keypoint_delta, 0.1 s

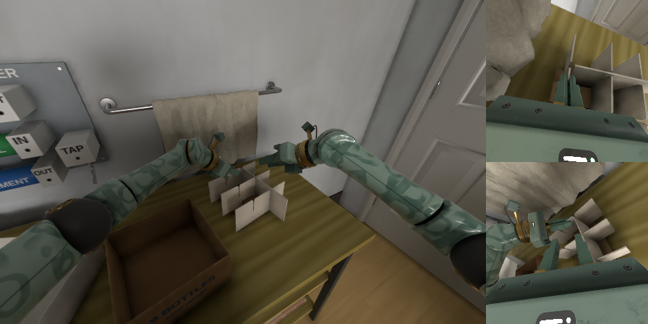R 74 312 479, -65 54 53, 76 51 40, 30. L -29 405 557, 58 67 46, 63 0 -78, 2. Base. Head 1 33. Camera 501, 0 54 84, 100 0 0

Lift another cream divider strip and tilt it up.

R500500500 L500495501497500503503500496 B500500500 E500500
